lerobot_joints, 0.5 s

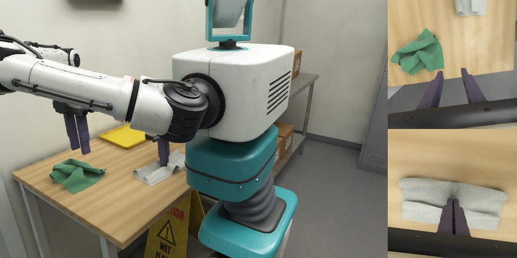R joints 74 31 -92 117 73 -87 95, 352 -83 14, 0 0 -100, -15 -99 0, 2. L joints 113 39 -111 102 107 -82 -35, 458 181 168, 0 0 -100, -100 5 0, 42. Torso joints 397. Base. Camera -230 632 536, 49 -78 -38, -85 -53 -1
{"right_j1.pos": 74.0, "right_j2.pos": 30.5, "right_j3.pos": -92.4, "right_j4.pos": 116.6, "right_j5.pos": 73.0, "right_j6.pos": -86.6, "right_j7.pos": 95.2, "right_grip.pos": 2, "left_j1.pos": 113.4, "left_j2.pos": 39.2, "left_j3.pos": -110.6, "left_j4.pos": 101.7, "left_j5.pos": 106.7, "left_j6.pos": -81.6, "left_j7.pos": -34.8, "left_grip.pos": 33, "t1.pos": 397.3, "forward.pos": 0.0, "left.pos": 0.0, "turn_left.pos": 0.0}

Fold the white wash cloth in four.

{"right_j1.pos": 73.9, "right_j2.pos": 30.0, "right_j3.pos": -92.7, "right_j4.pos": 116.3, "right_j5.pos": 72.7, "right_j6.pos": -86.8, "right_j7.pos": 95.6, "right_grip.pos": 11, "left_j1.pos": 113.4, "left_j2.pos": 39.1, "left_j3.pos": -110.6, "left_j4.pos": 101.6, "left_j5.pos": 106.7, "left_j6.pos": -81.6, "left_j7.pos": -34.9, "left_grip.pos": 33, "t1.pos": 397.1, "forward.pos": 0.0, "left.pos": -0.1, "turn_left.pos": 0.0}
